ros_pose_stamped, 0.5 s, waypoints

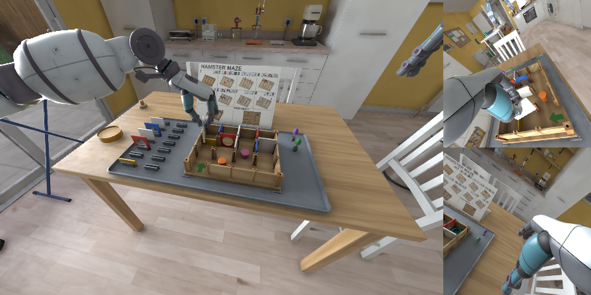R 693 -351 367, 0 0 -100, 100 0 0, 119, tips 21 -14 152, 30 130 154, 6 130 155. L 699 178 182, 1 -6 -100, -26 96 -6, 0, tips 22 -49 152, 29 -69 154, 6 -69 154. Base. Head 12 42. Camera 262 17 478, 73 15 -67, 21 -98 0
right_pose: {position: {x: 0.6928, y: -0.3506, z: 0.3672}, orientation: {x: 0.707, y: 0.707, z: 0.000, w: 0.001}}
right_gripper: {position: 0.1190}
right_thumb: {thumb_x: 0.0213, thumb_y: -0.0136, thumb_z: 0.1519}
right_index: {index_x: 0.0299, index_y: 0.1296, index_z: 0.1536}
right_middle: {middle_x: 0.0057, middle_y: 0.1303, middle_z: 0.1545}
left_pose: {position: {x: 0.6990, y: 0.1777, z: 0.1825}, orientation: {x: 0.130, y: -0.991, z: 0.030, w: 0.001}}
left_gripper: {position: 0.0000}
left_thumb: {thumb_x: 0.0218, thumb_y: -0.0488, thumb_z: 0.1518}
left_index: {index_x: 0.0292, index_y: -0.0691, index_z: 0.1535}
left_middle: {middle_x: 0.0064, middle_y: -0.0690, middle_z: 0.1538}
base: {forward: 0.0000, left: 0.0000, turn_left: 0.000}
head: {pan: 0.209, tilt: 0.734}

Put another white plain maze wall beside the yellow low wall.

right_pose: {position: {x: 0.6930, y: -0.3503, z: 0.3673}, orientation: {x: 0.707, y: 0.707, z: 0.000, w: 0.000}}
left_pose: {position: {x: 0.7224, y: 0.1378, z: 0.1728}, orientation: {x: 0.005, y: -0.999, z: 0.033, w: 0.002}}
left_gripper: {position: 0.0004}
left_thumb: {thumb_x: 0.0236, thumb_y: -0.0615, thumb_z: 0.1471}
left_index: {index_x: 0.0290, index_y: -0.0603, index_z: 0.1503}
left_middle: {middle_x: 0.0066, middle_y: -0.0649, middle_z: 0.1524}
base: {forward: 0.0004, left: 0.0004, turn_left: 0.000}
head: {pan: 0.204, tilt: 0.738}
